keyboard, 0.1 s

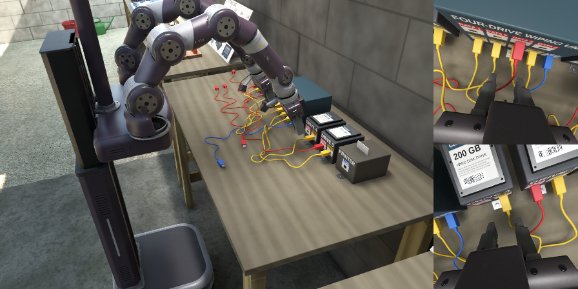R 256 648 1062, 34 94 6, 16 0 -99, 32. L 180 625 1246, 37 92 13, 33 0 -94, 32. Base. Camera 732, -3 55 83, 100 6 0

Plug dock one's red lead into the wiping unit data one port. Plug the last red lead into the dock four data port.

R> a9 r1 w2 e4 j2 z3 L> a11 r6 w11 q4
